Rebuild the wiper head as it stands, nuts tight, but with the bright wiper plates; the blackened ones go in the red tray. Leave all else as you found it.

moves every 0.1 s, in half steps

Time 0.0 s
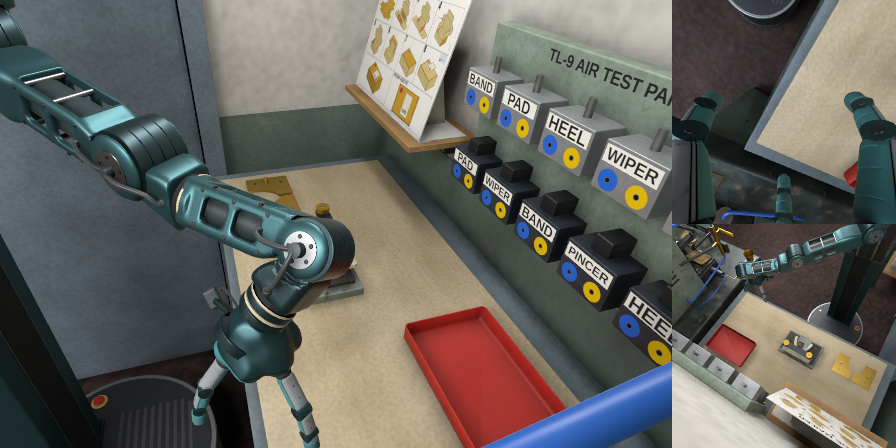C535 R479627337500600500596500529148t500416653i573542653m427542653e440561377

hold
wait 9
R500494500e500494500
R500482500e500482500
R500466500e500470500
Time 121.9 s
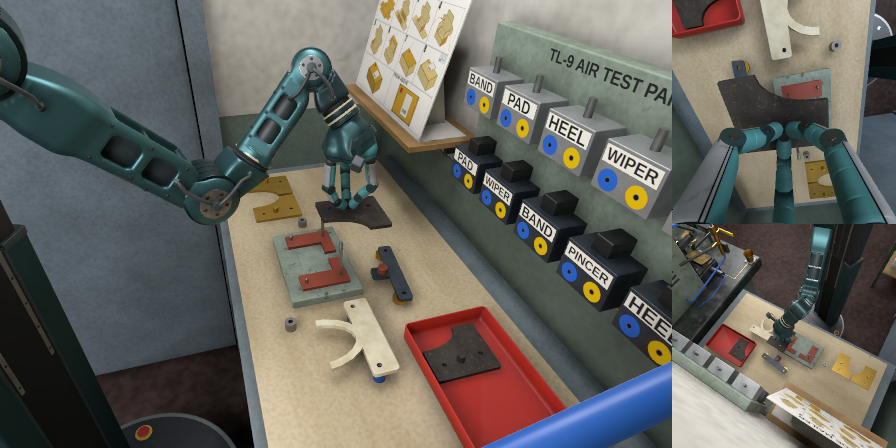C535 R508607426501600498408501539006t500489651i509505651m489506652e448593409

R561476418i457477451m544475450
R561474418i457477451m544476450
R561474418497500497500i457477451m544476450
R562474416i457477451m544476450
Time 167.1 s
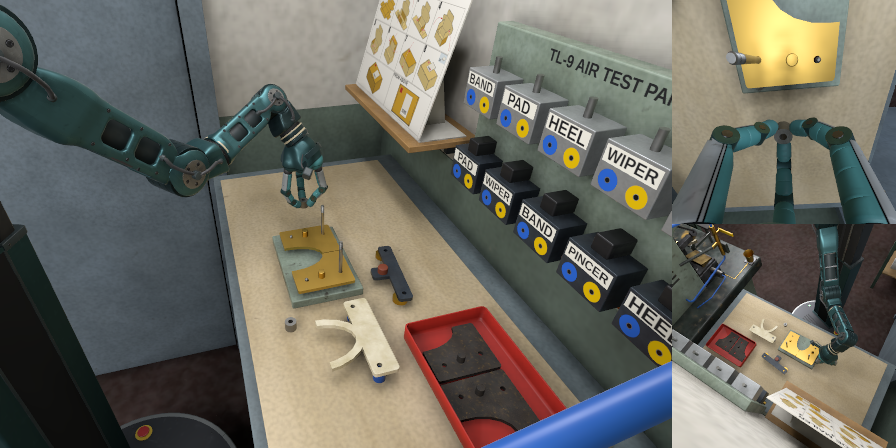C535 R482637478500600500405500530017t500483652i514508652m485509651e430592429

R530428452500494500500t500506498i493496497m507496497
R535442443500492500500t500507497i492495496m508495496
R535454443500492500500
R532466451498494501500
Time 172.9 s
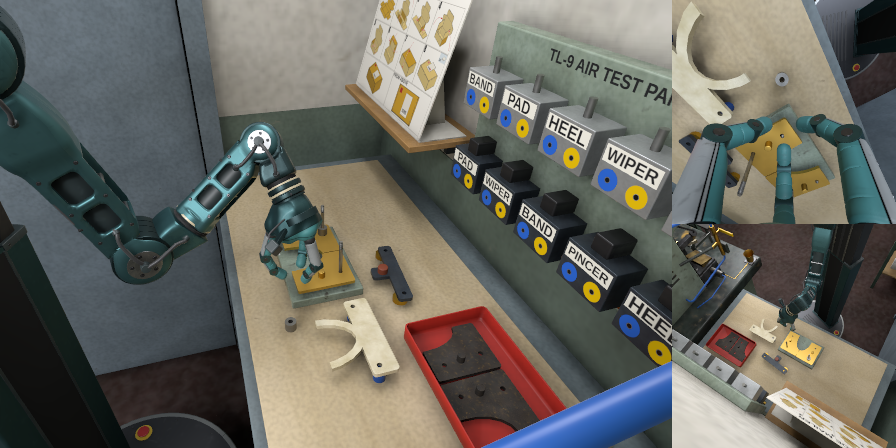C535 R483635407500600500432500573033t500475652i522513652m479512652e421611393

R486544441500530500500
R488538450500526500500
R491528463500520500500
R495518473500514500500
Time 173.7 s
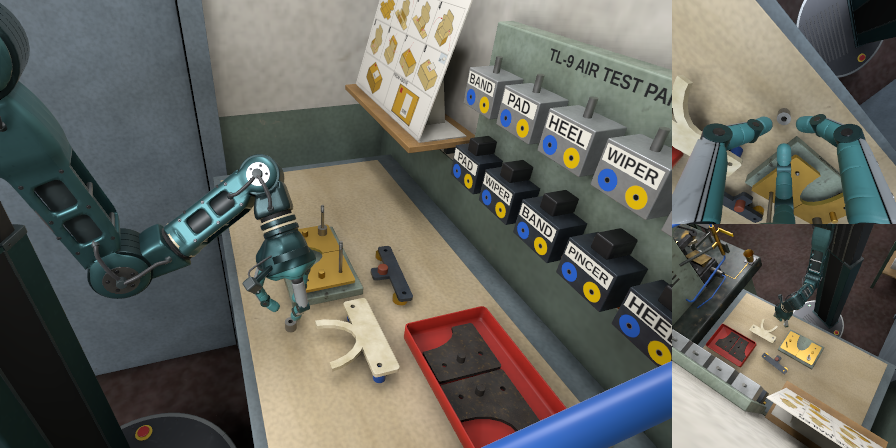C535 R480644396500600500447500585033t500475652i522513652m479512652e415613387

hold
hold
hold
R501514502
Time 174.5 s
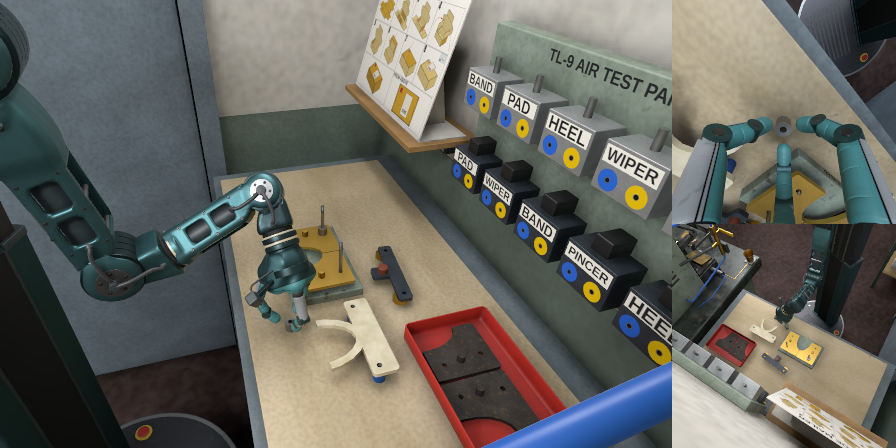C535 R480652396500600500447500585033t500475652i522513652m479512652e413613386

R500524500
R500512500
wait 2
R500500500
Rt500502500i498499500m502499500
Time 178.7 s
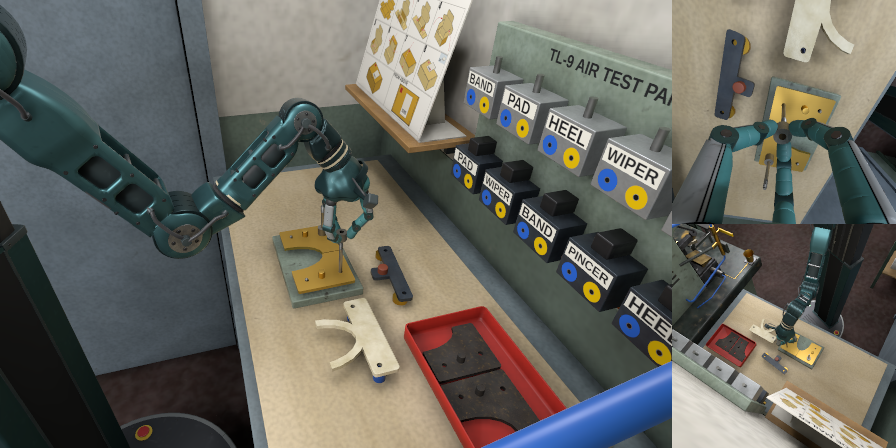C535 R504625427500600500400500497016t500482652i513508652m486508651e437603400

Ri493494496m506494497
Ri493494496m506494497
Ri493494496m506494497
R499500498i493494496m506494496
R499502498i493494496m506494496
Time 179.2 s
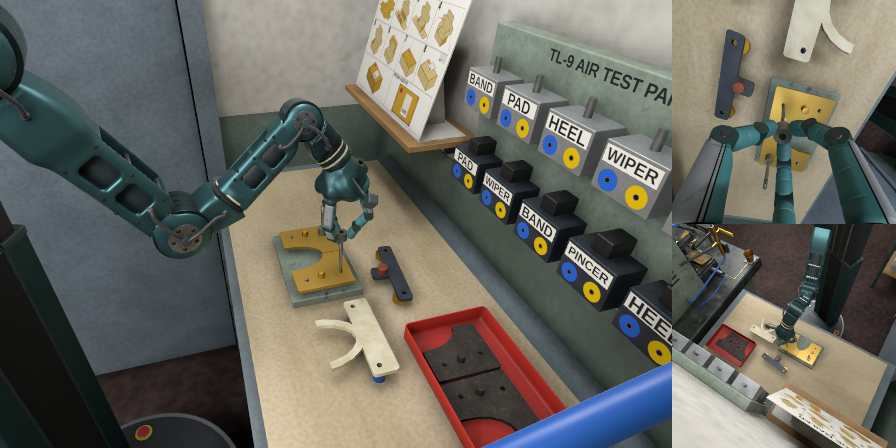C535 R504625427500600500400500497016t500482652i513508652m486508652e437603400

R500504497i493494496m506494496
R502506499t500507497i493494496m505494497
R500508500i493494496m505494497
R500508500i493494496m505494497
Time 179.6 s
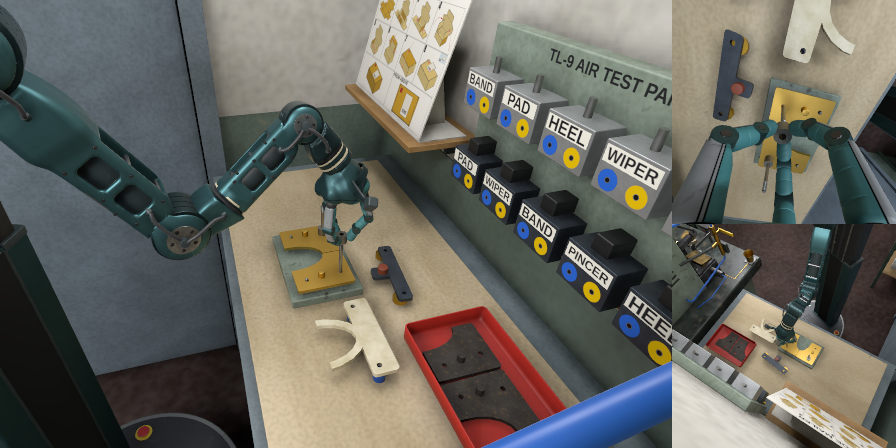C535 R504627427500600500400500497016t500482652i513508652m486508651e436603400

R500508500i493494496m505494497
R500506500i493494496m505494497
Ri494494496m505494497
Ri494494496m505494497
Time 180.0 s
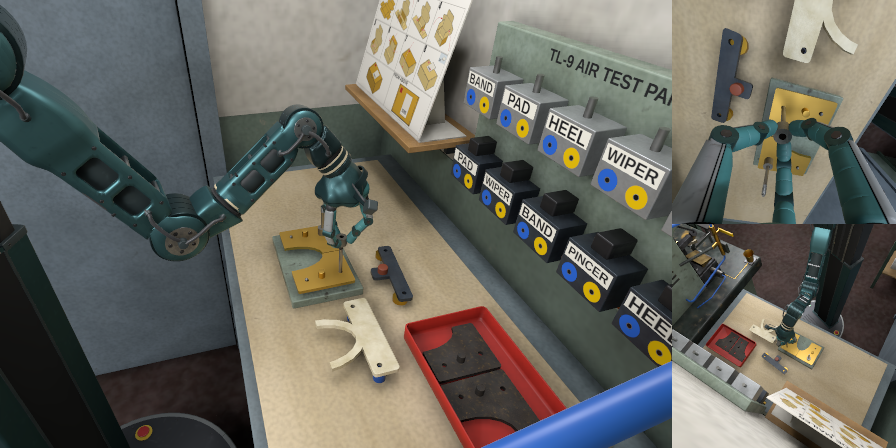C535 R504628427500600500400500497016t500482652i513508652m486508651e436604399

Ri494494496m505494497
Ri494494496m505494497
R500504500i494494496m505494497
R500518500i494494496m505494497
R499534498i494494496m505494497
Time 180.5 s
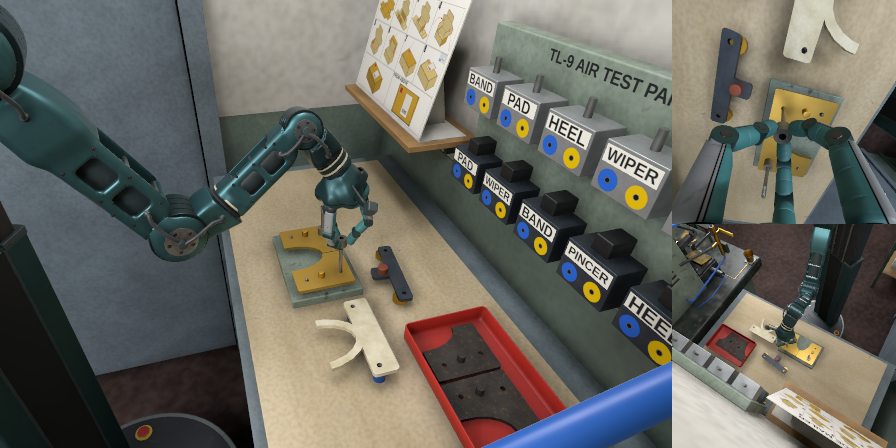C535 R504630427500600500400500497016t500482652i513508651m486508651e435604399

R499550498i494494496m505494497
R500558500i494494496m505494497
R500556500i494494497m505494497
R500546500i494494497m505494497
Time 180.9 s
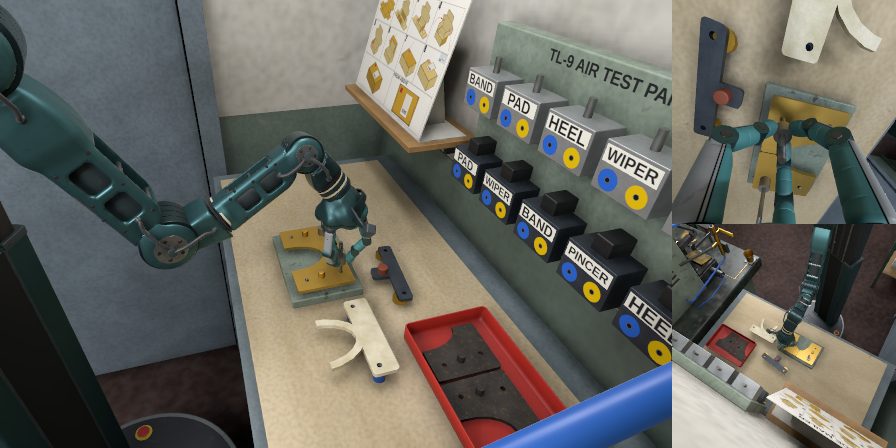C535 R504641427500600500400500497016t500482652i513508651m486508651e431606397

R500534500i494494497m505494497
R500522500i494493496m505494497
Ri494493496m505494497
Ri494493496m505494497
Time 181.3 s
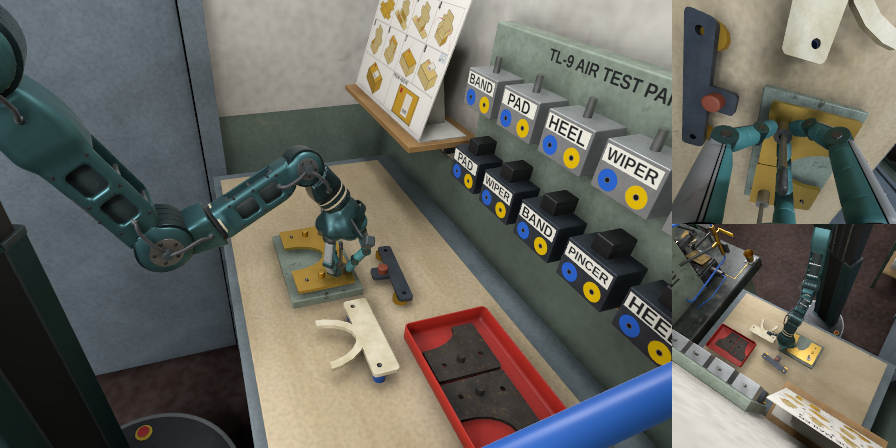C535 R504646427500600500400500497016t500483651i513508652m486508651e430607396

Ri494493496m505494497
R500502500t500507497i494493496m505494497
Rt500505498i495495498m504495498
R500500500t500502499i498498499m501498499
Rt500499500i501500500m499500500
R500498500t500499500i501501500m499501500
R500494500t500498500i502501500m498501500
R500480500t500498500i502501500m498501500
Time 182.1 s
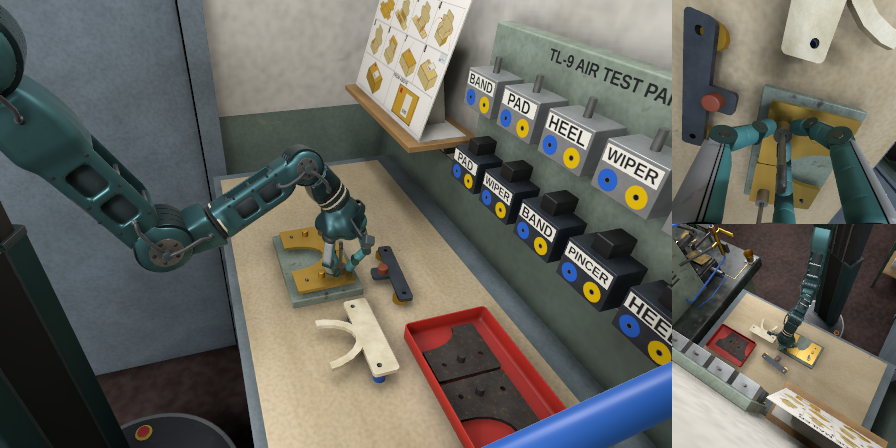C535 R504646427500600500400500497020t500480652i515509652m484509652e430607396

R500460500t500495500i505503500m496503500
R500438500i506503500m495503500
R500420500
R502406499m498501501
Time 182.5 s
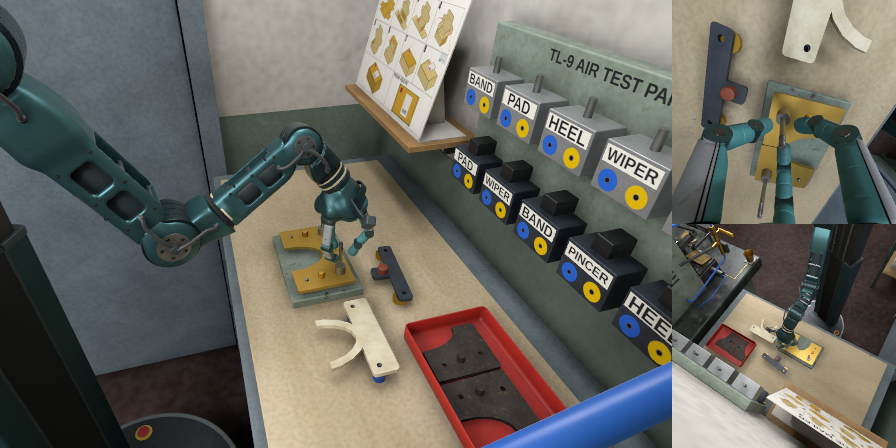C535 R504633427501600500400501497031t500476652i520512652m479512652e434605398

R503402495500502500500t500499501m499501501
R507404481500510500500
R512414465498518501500
R519450452500526503500
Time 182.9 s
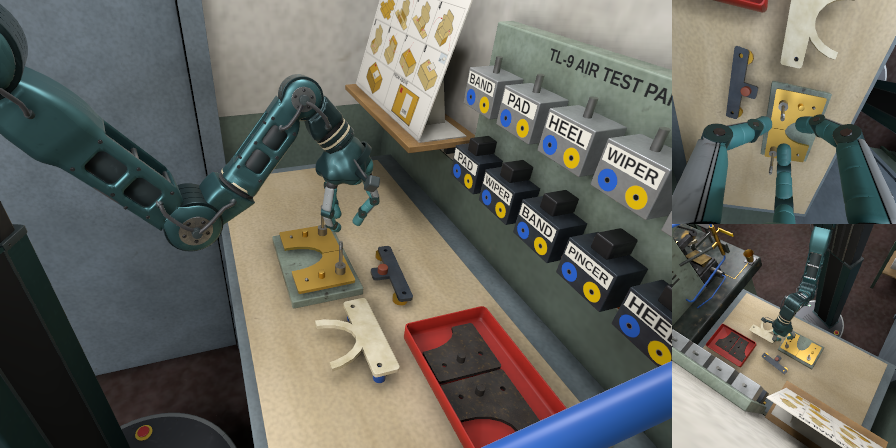C535 R505613423501600500400501505033t500475653i521512652m478513653e443599401

R522490443501532502500
R523522438500536500500
R523544435498536501500
R524558436498536501500
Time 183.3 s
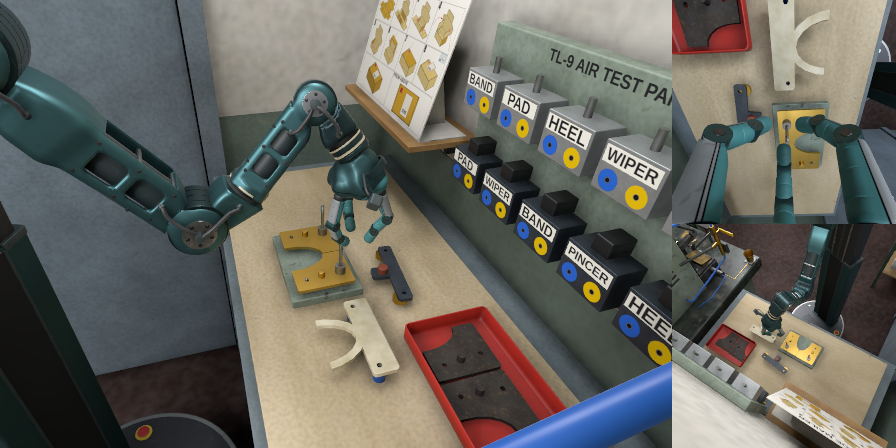C535 R510615409500600501405500530033t500475653i521512652m478513653e445599397

R524564436499536498500
R524566436499536498500
R521566439499534498500
R521560445499532498500
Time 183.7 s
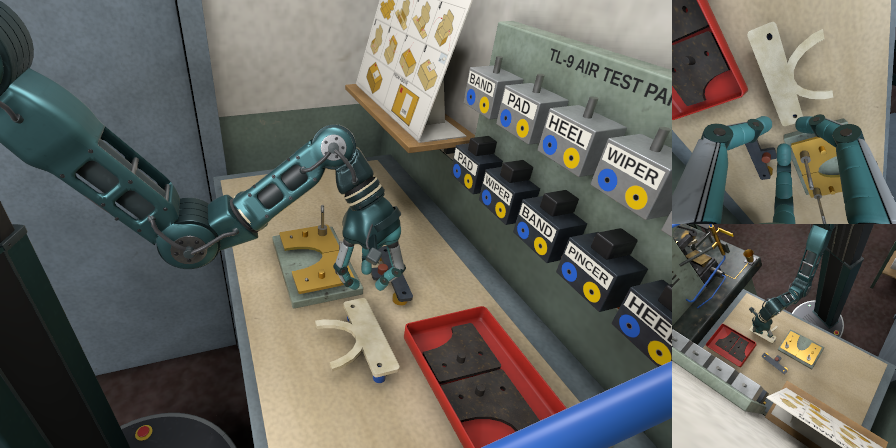C535 R516630396500600500416500555033t500475653i521512652m478513653e444601391

R518552450500528500500
R514538464500520500500
R510526475499514498500
R505512488
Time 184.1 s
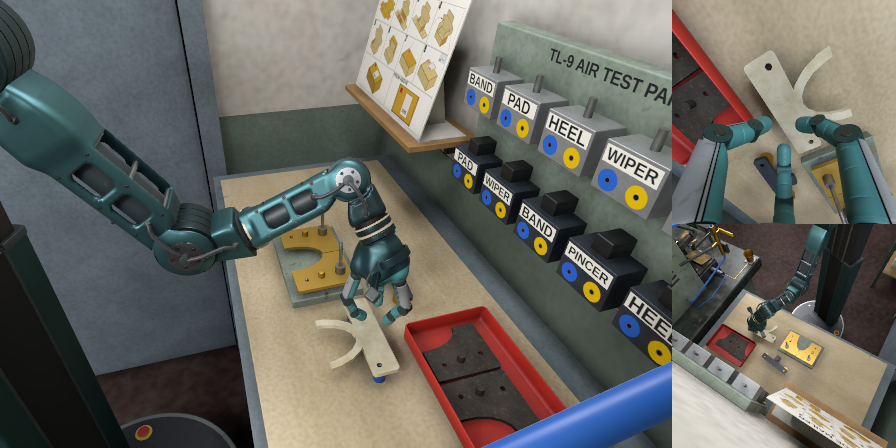C535 R519639387500600500426500568033t500475653i521512652m478513653e444601388

hold
hold
R498500501500500500500
hold
R500500500
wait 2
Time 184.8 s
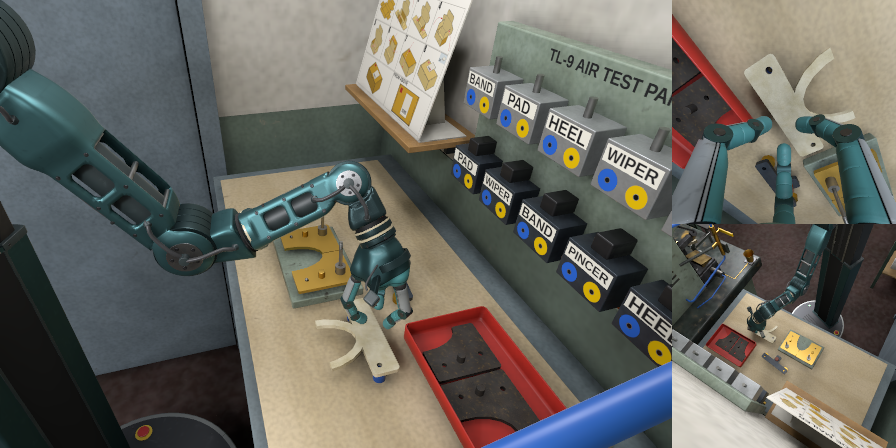C535 R519639387500600500427500568033t500475653i521512652m478513653e444601388

R500506500t500495500i505503501m495503500
R500512500t500489500i510506501m491505500
R500516500t500485500i514508501m487508500
R500514500t500483500i515509500m485509500
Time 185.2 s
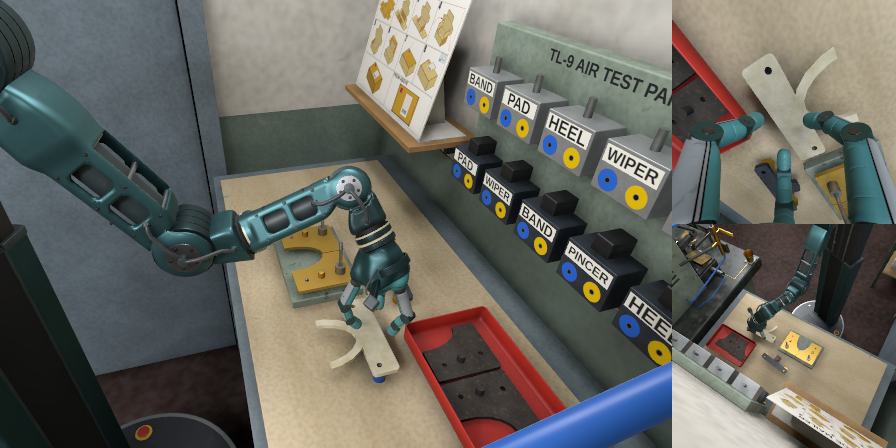C535 R519642387500600500427500568058t500462653i532519653m468518653e444602388

R500514500t500485500i514508500m486508500
R500514500i509505499
R500514500
R500514500
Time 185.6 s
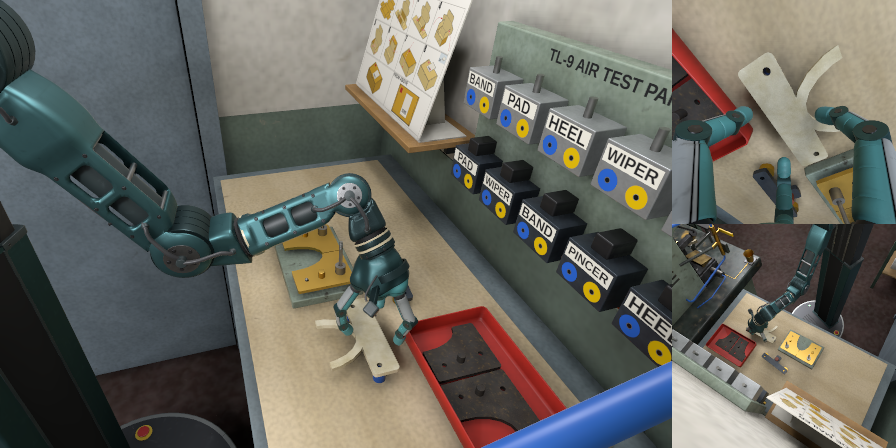C535 R519645387500600500427500568083t500450653i543525652m457525653e443602388

R500514500i501501500
R500514500
R500514500
R500514500
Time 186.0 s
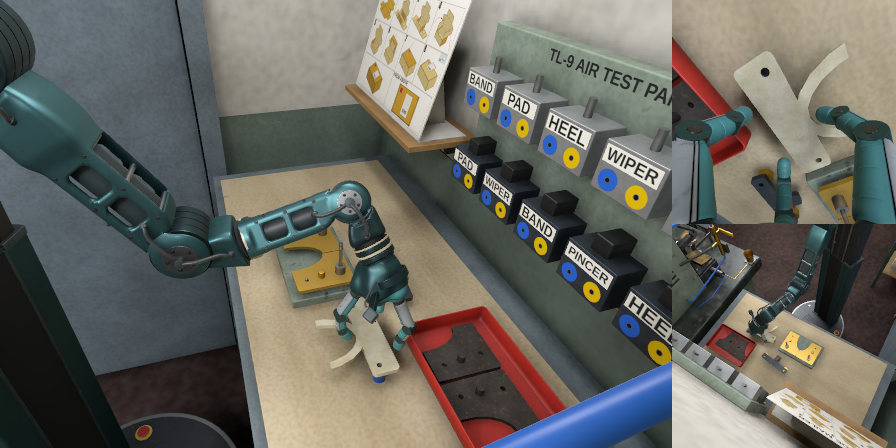C535 R519648387500600500427500568084t500450653i544525652m457525653e442602387

R500514500
R500514500
R500508500
hold
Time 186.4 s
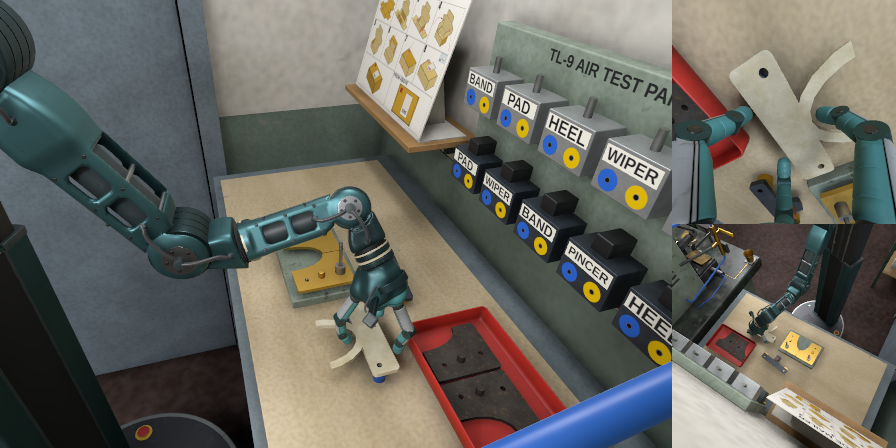C535 R519650387500600500427500568084t500450653i544525652m457525653e442602387

hold
Rt500506500i495497500m505497500
Rt500511500i490494500m510494500
Rt500512500i490494500m510494500
Rt500504499i496497499m504497499
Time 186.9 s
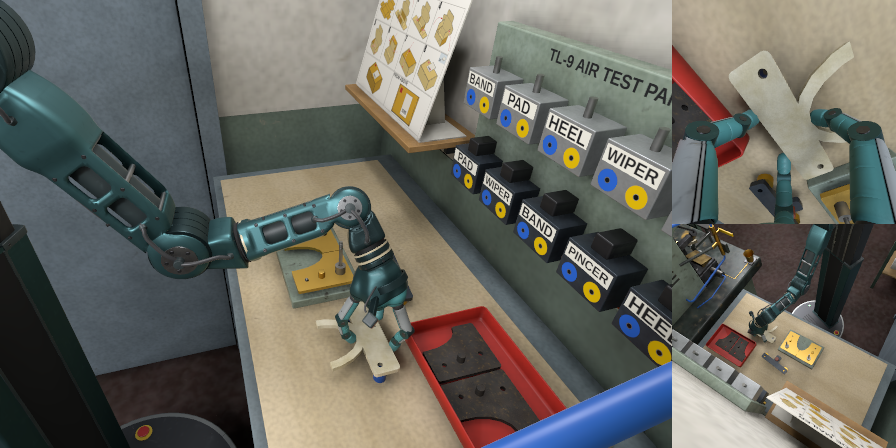C535 R519650387500600500427500568066t500460653i537521653m465520653e442603387

Rt500507497i490494497m509495497
Rt500513496i481489494m517490494
Rt500516496i478487493m520488493
hold
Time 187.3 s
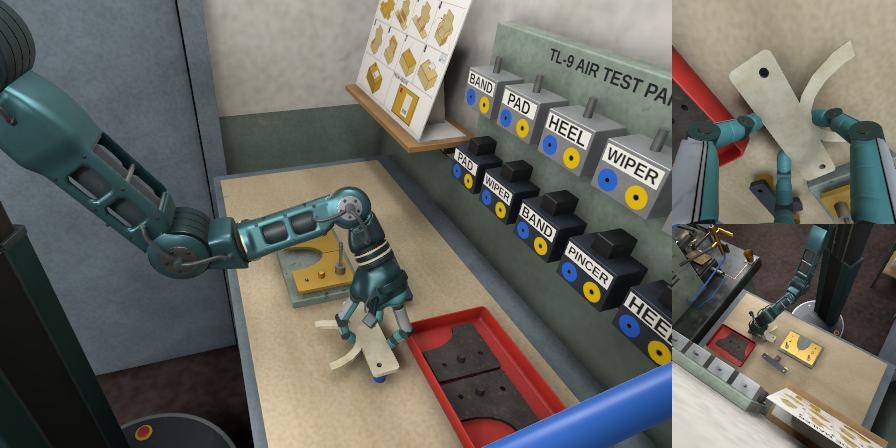C535 R519650387500600500427500568057t500466651i537522652m471517651e442603387

R499490498
R500472500t500508497i478487493m513492495
R498448504t500506498i480489494m510494496
R496426511t500504498i482490495m508495497
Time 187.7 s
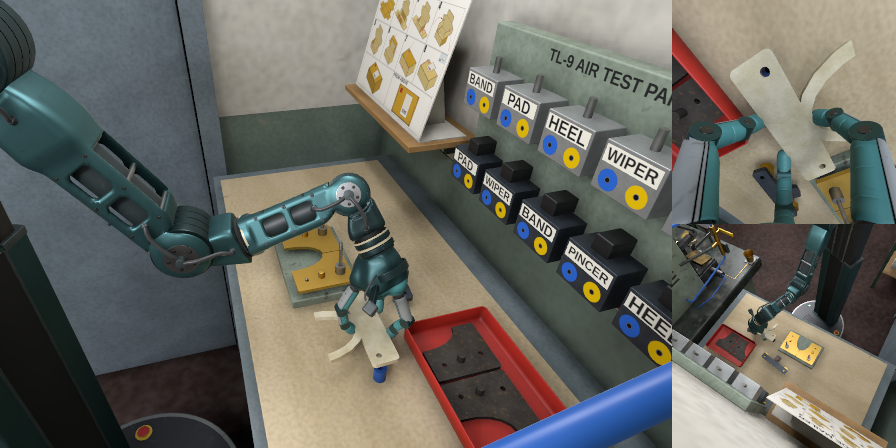C535 R519642387500600500427500568057t500466651i538522652m471517650e443602388

R494416527t500504499i483490496m507496498
R490416546m508495498
R483430565500500503500t500507498i479488494m512493496
R480450584t500508497i478487493
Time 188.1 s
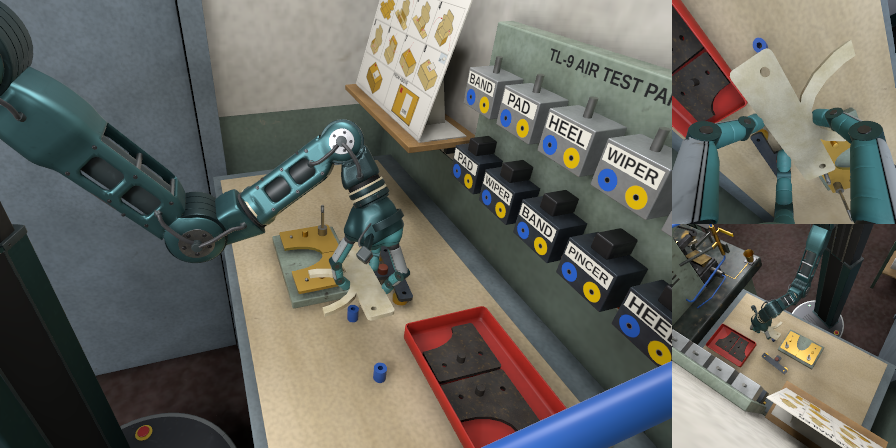C535 R516626399500600500427500568057t500466651i538522653m471517651e446599393

R477474595t500507498i479488494
R475490599500500503500m511494496
R473500600i480488494
R476502600500500503500t500506498m510494496
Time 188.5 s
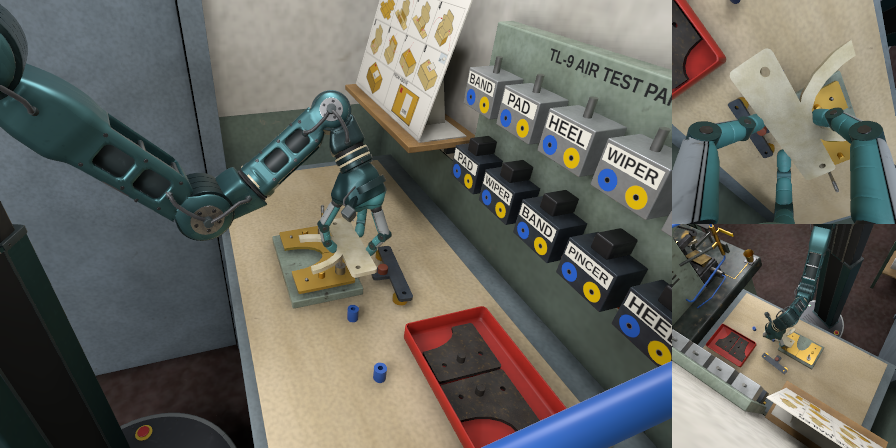C535 R510624420499600499427499568057t500467651i538522652m471517651e446596404

R475504599i481489495m510494497
R477504595t500505499
R479504582500500503500
R483502565
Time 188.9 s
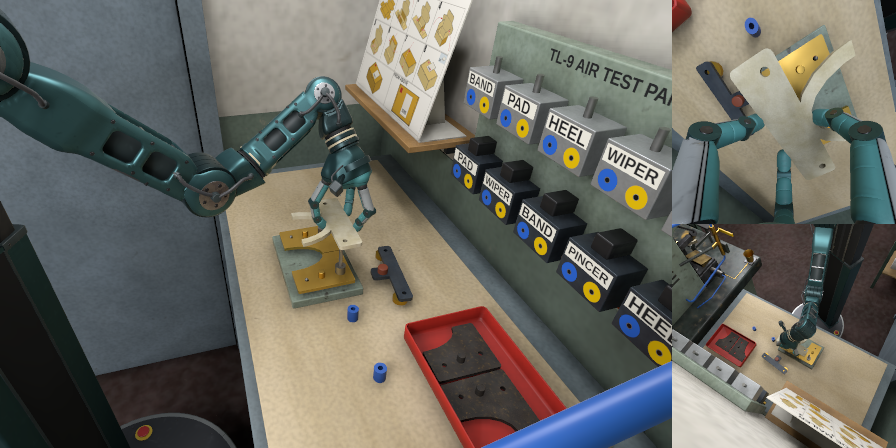C535 R505625440497600499427499568057t500466651i538522653m471517651e445592414

R488506545m509495497
R493512525i482489495
R496512511i482490495m508495497
Rt500504498i483490495
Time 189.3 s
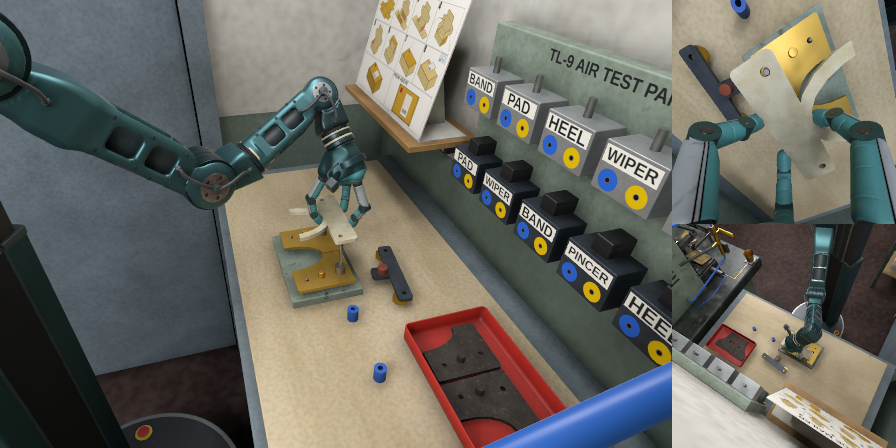C535 R503627445497600499427499568057t500466651i538522653m471517651e444591418

Rt500504499
hold
Rt500507498i480488494m511494496
Ri479488494m512493496
Rm511494496
Rt500506498i480488494
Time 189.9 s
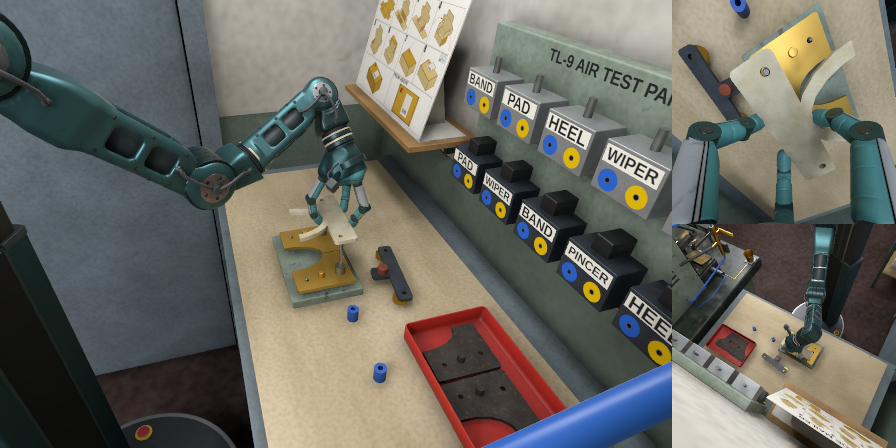C535 R503627445497600499427498568057t500467651i538522652m471517651e444591418

hold
R500500500t500505499i481489495m510495497
R501502502
R501504502
R501506502
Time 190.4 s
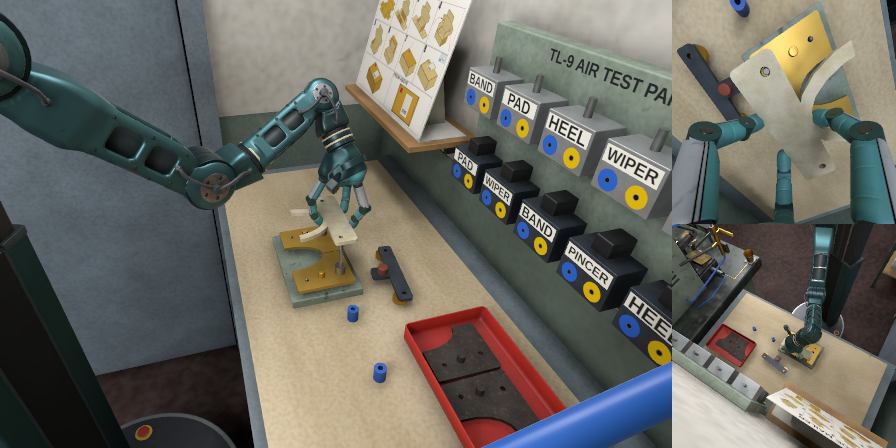C535 R504628445497600499427498568057t500466651i538522652m471517651e444591418

R500506500m509495497
R500508500t500504498i482490495
R500508500m508496497
R499508498t500504499
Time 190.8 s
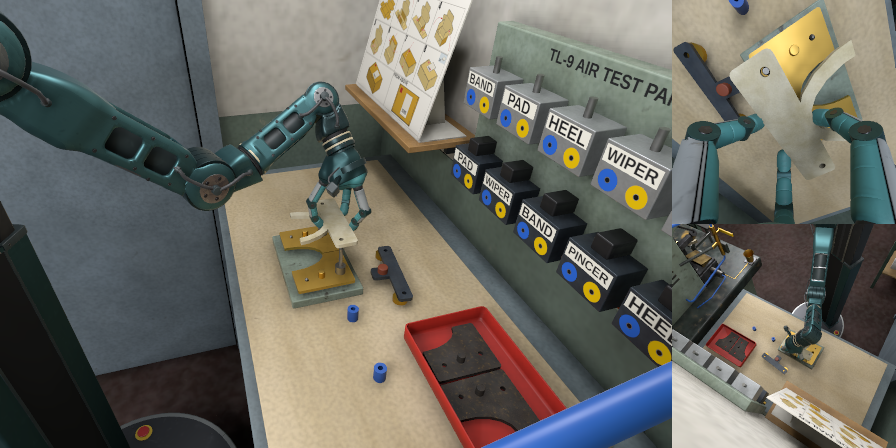C535 R504630445497600499427498568057t500466650i538522652m471517651e444591418

R499506498t500507498i479488494m511493496
Rt500509498i477487493m514492495
Rt500509497i476486492
Ri477487493
Rt500507498i478488493m511493496
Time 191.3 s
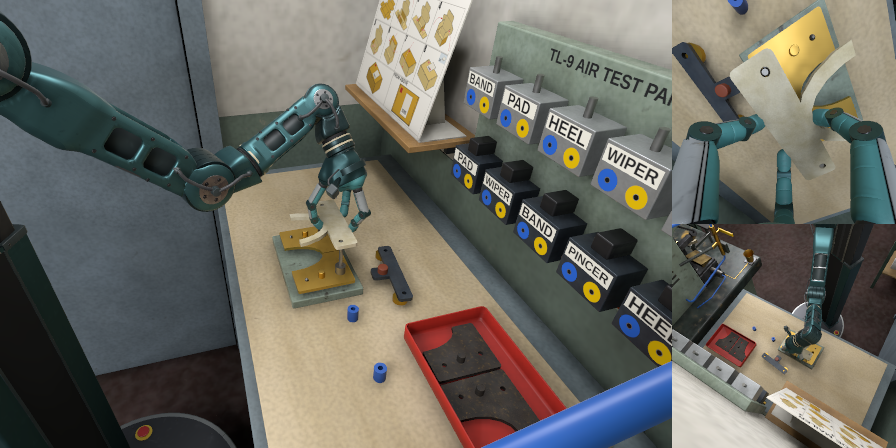C535 R504630445497600499427498568056t500467650i538522652m472516650e444591417

R500510500t500505499i480488494m510494497
R500528500t500504499i480489495m509495497
R500544500i481489495
R500554500m509495497
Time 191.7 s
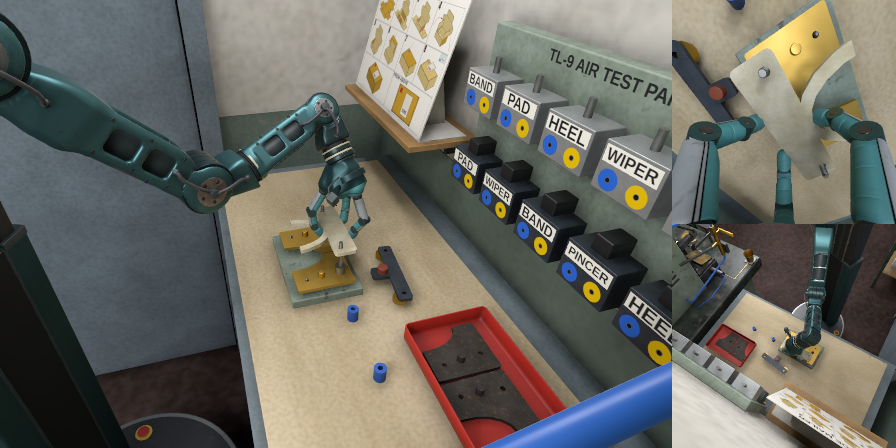C535 R504636445497600499427498568057t500467651i538522653m472516651e443592417

R500548500t500504499i482489495m508496497
R500534500
R500518500
hold
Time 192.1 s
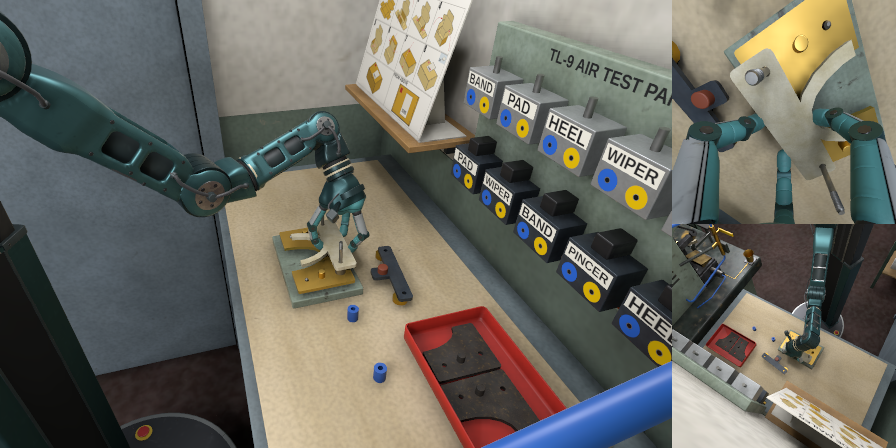C535 R504644445497600499427498568057t500467651i538522652m471517650e442593416

hold
Rt500503499i486492497m507497498
R500500500t500501499i495497499m502499499
R500498500t500499500i501500500m499500500
R500494500t500499500m499501500
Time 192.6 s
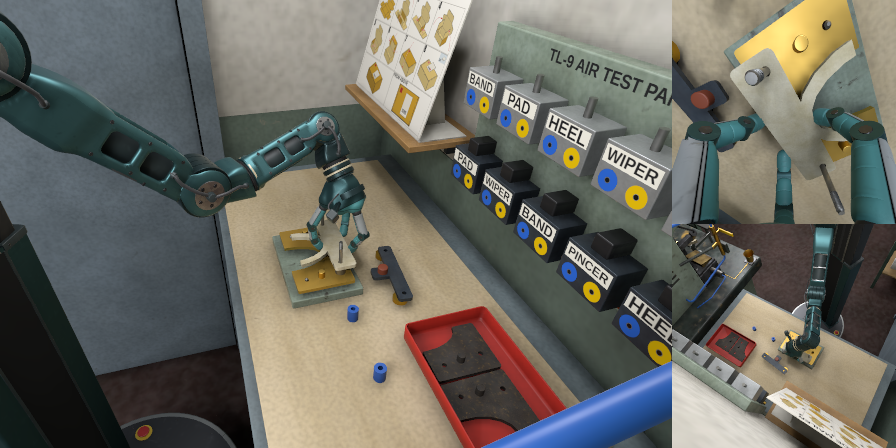C535 R504644445497600499427498568059t500466650i540523653m471517650e442593416

R500478500t500498500i501500500m498501500
R500460497t500497500i501501500m498501500
R501444486500498500500t500492501i504502500m493504501
R503438470500494500500t500490501i505503500m491505501
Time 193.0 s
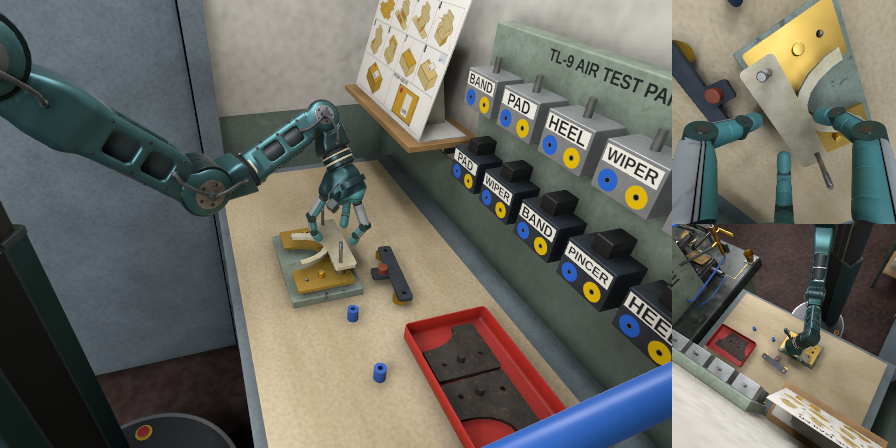C535 R504636444497600499426498568065t500462651i541524653m468519651e443593416

R506448449500492500500t500491501i503502500m491505501
R509462431502490499500t500494501i499500500m494503501
R511468416502486499500i498499500
R513468406499484498500
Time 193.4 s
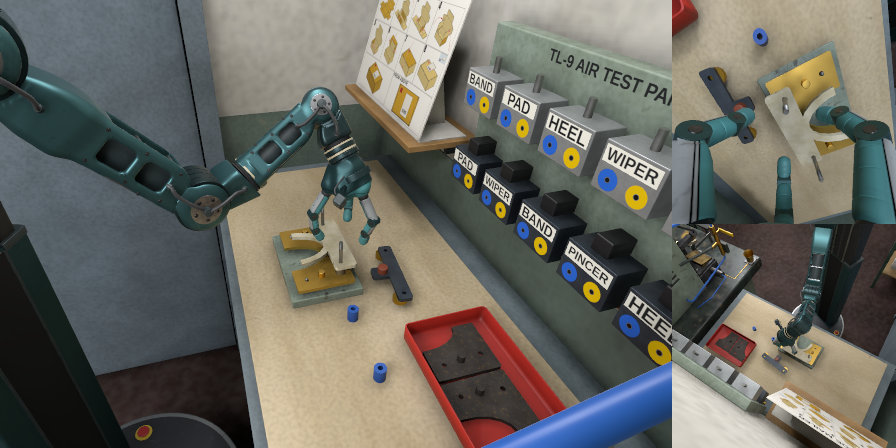C535 R506626430498600500421498561080t500452652i543525653m459524652e443597408

R514474400500482497500
R514490400500482497500
R512522410499484498500
R509554426500488500500
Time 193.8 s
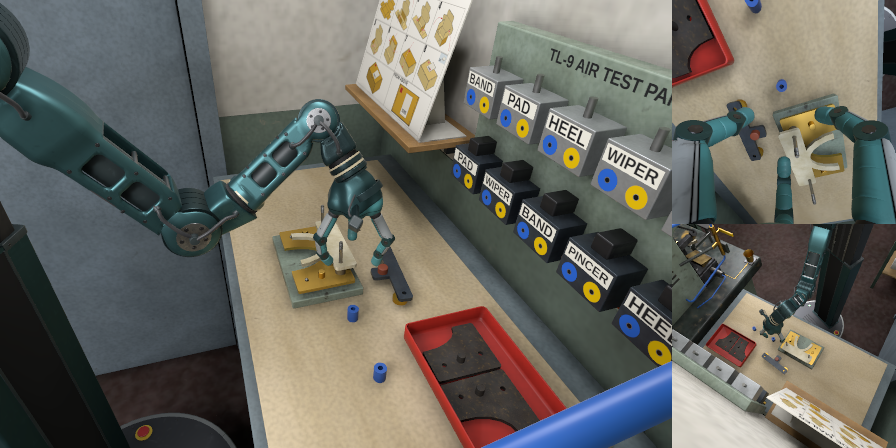C535 R509625409500600500414500551080t500452652i543525653m459524652e442601397

R506572452500492500500
R504576478
R502562493
R500542500
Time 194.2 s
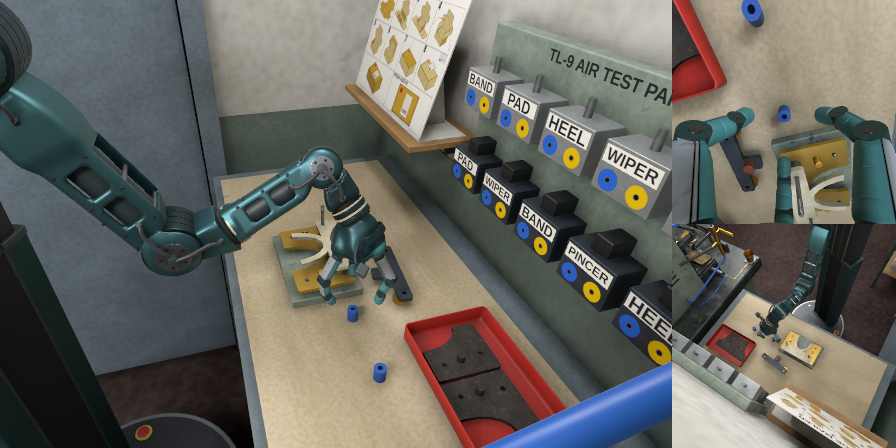C535 R510640402499600500412499547080t500452652i543525653m459524652e436605392

R498520501
R498506501
hold
hold
hold
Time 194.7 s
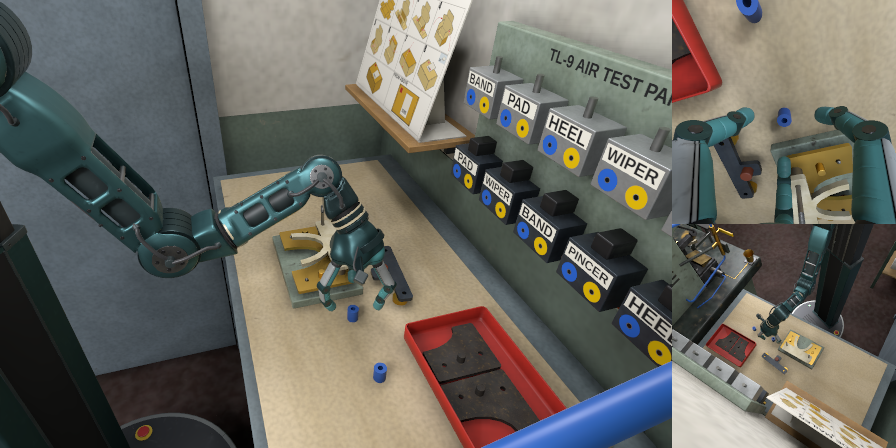C535 R510643402500600500412500547080t500452652i543525653m459524652e435606391

R500506500t500505500i495497500m505497500
R500512500t500511500i490494500m510494500
R500514500t500512500i489494500m510494500
R500514500t500512500i489494500m510494500
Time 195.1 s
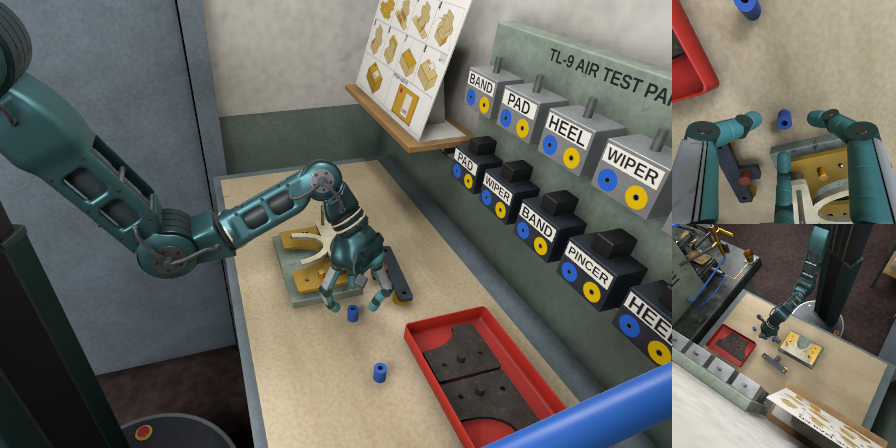C535 R510645402500600500412500548058t500463652i533519653m468519652e435606391

R500514500t500512500i489494500m510494500
R500514500t500502499i496498499m503498499
R498516501t500508497i489494496m510494496
R498516501t500503500i496498500m503498500
